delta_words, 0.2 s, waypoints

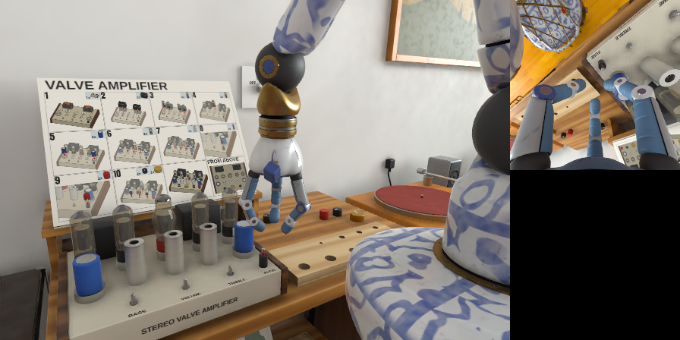R 34 222 512, -1 100 4, -79 -3 61, 32, tips 0 -24 146, 21 12 146, -21 12 146. Base. Camera 1151, 0 25 97, 100 -1 0

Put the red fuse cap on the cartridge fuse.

R right 32 down 7 away 35 ccw 1 open 1t500500500i500500500m499500500 B500500500
